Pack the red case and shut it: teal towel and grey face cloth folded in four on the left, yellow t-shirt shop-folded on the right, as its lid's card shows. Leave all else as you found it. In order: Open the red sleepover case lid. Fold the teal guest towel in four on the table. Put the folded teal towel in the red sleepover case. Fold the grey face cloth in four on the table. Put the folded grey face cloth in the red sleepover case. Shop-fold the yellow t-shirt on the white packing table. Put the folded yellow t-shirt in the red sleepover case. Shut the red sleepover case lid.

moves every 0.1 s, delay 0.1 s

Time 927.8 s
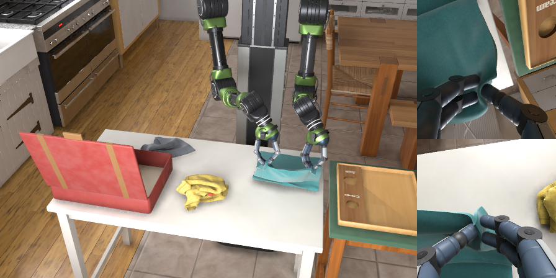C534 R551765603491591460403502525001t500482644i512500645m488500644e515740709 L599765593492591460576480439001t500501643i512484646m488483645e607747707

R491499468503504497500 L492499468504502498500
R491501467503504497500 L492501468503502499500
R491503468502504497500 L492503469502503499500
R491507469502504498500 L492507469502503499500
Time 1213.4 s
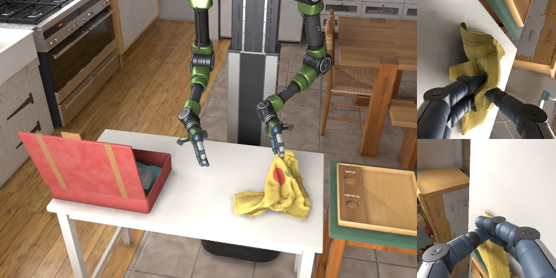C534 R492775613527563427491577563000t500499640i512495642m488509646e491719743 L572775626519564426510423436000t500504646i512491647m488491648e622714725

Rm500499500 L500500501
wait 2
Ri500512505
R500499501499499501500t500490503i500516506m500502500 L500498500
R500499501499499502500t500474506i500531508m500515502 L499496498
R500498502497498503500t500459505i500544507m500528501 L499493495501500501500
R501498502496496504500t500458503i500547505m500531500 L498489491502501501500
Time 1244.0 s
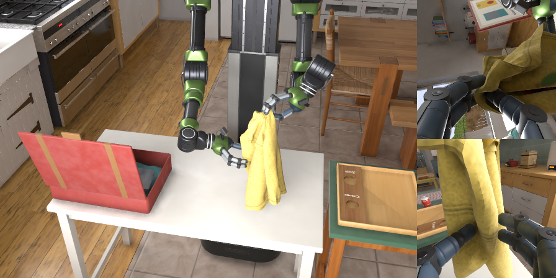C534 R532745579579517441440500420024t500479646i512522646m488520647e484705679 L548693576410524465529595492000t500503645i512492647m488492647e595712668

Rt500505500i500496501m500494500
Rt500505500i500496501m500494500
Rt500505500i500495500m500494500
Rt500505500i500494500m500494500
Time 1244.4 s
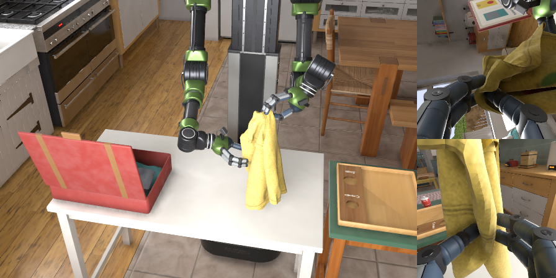C534 R532745579579517441440500420011t500486646i512517647m488513647e484705679 L548693576410524465529595492000t500503645i512492647m488492647e595712668

Rt500505500i500494500m500494500
Rt500505500i500494500m500494500
Rt500505500i500494500m500494500
Rt500505500i500494500m500494500
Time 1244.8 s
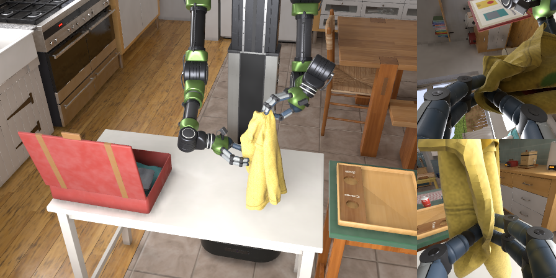C534 R532745579579517441440500420000t500491646i512511647m488507647e484705679 L548693576410524465529595492000t500503645i512492647m488492647e595712668

Rt500506499i500494499m500494499
Rt500506499i500493499
Rt500508496i500494497m500491496
Rt500520489i500485493m500482491
Rt500530481i500477487m500473485
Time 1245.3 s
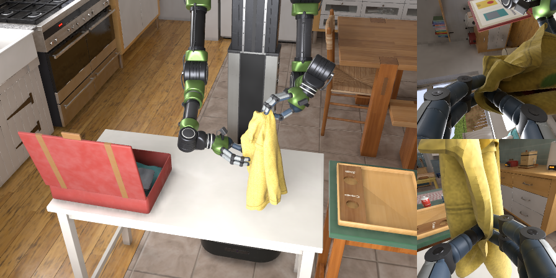C534 R532745579579517441440500420000t500493647i512506647m488505648e484705679 L548693576410524465529595492000t500503645i512492647m488492647e595712668

Rt500533478i500474485m500471483
Rt500532478
hold
Ri500476486
hold
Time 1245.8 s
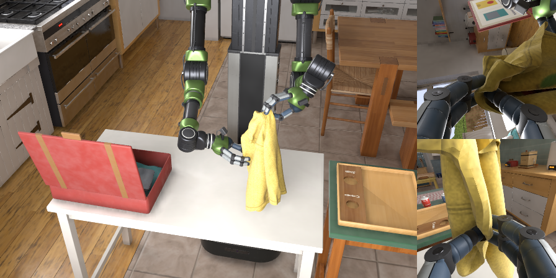C534 R532745579579517441440500420000t500494646i512504647m488504648e484705679 L548693576410524465529595492000t500503645i512492647m488492647e595712668

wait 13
R497498501499501501500
R494496502499501502500 L500499501500499500500
R489494502498502504500 L500500501
R485491503497502507500 L499500501501499500500
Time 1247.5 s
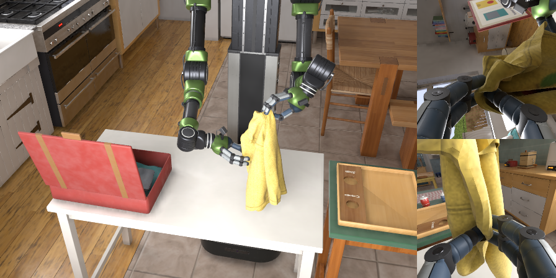C534 R531744579578518440439498421000t500494646i512504647m488504648e484706680 L548693575410524464529596493000t500503645i512492647m488492647e595712668

R481488503495503509500 L499501501
R477485503494504511500 L499502500502499501500
R475485503494504513500 L499503500
R474484503494505514500 L499503500502499501500
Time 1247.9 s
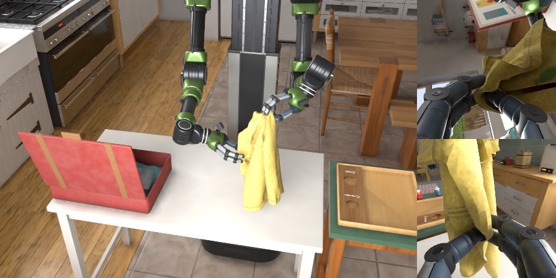C534 R525741579574522437437489423000t500495646i512504647m488504648e483708684 L548694575410524464528596494000t500503645i512492647m488492647e595712668

R474483503494505514500 L500504500502499501500
R475483503494505514500 L500504500502499501500
R476483503494505514500 L500505500502499501500
R477483502494505514500 L499506499502499501500
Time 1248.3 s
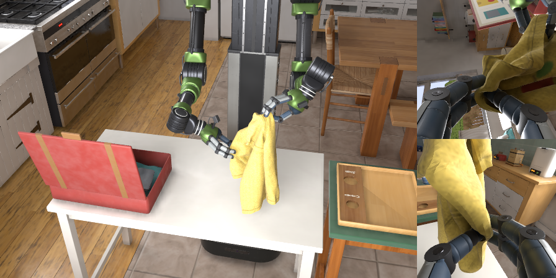C534 R517737580567529432436475427000t500495646i512504647m488504648e482711690 L548695575410524463527596496000t500503645i512492647m488492647e595713668

R479483502494505514500 L499506499503499501500
R481482502494505514500 L499506499503499501500
R483482502494506514500 L499506499503498501500
R485482502495506514500 L499507499503498501500
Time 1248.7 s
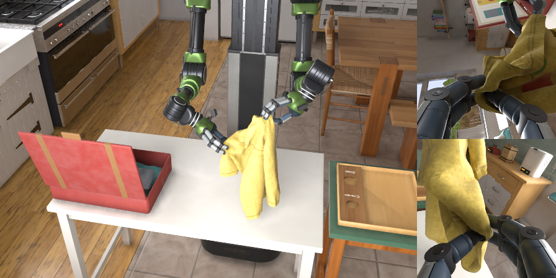C534 R511732580559533426437461432000t500495646i512504647m488504648e482712694 L548697574410524463526596499000t500503645i512492647m488492647e595713668

R486482501495506514500 L499508500503498501500
R487482501494506514500 L499508500503498502500
R487483501494505514500 L499509500503498502500
R488483501494505514500 L499509499503498502500
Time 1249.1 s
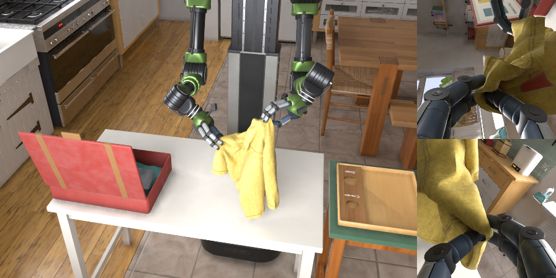C534 R506726580548537420441447440000t500495646i512504647m488504648e483714697 L547700573411524462525597504000t500503645i512492647m488492647e595713669

R488483501494505514500 L498510499504498502500
R489483501494505514500 L497511499504498502500
R489484501494505514500 L497512500504498502500
R489484501494505514500t500531479 L497512500504498502500
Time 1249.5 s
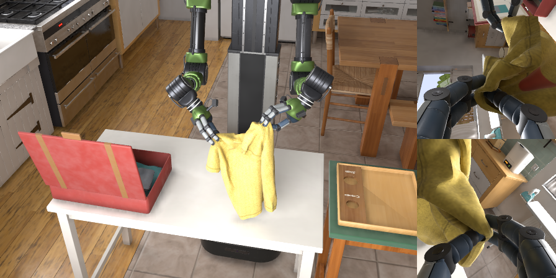C534 R502722579538539416447435446000t500495646i512504647m488504648e484714699 L547704573411524461522597508000t500503645i512492647m488492647e595713670

R490483501494505514500 L497512500505498502500
R491483500494505514500 L496513499505498502500
R492482500494505514500 L496513499505498502500
R493482500494505514500 L495514499505497502500
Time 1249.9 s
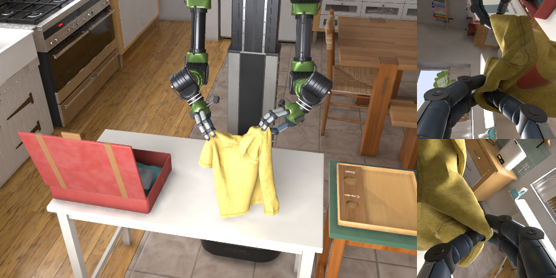C534 R499717579528538412454425453000t500495646i512504647m488504648e485715700 L545708572411524460520597513000t500503645i512492647m488492647e595714671

R494482500494505514500 L495515499505497502500
R496481500494505515500 L495515499505497502500
R497481500494505514500 L495516499505497502500
R498480499494505514500 L494516499505497502500
